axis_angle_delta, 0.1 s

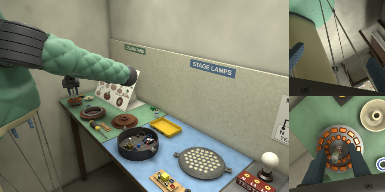R 644 265 93, 26 23 -94, 66 -75 0, 38. L 244 278 -8, -16 -65 -74, 51 -70 50, 110. Base. Camera -295 -895 679, 79 46 -41, 50 -87 -2

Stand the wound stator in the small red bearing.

right position: 0.0 0.0 0.0; gripper: 0.1
left position: 0.0 0.0 0.0; rotation: 1.00 0.00 -0.01 0.1
base: 0.0 0.0 0.0
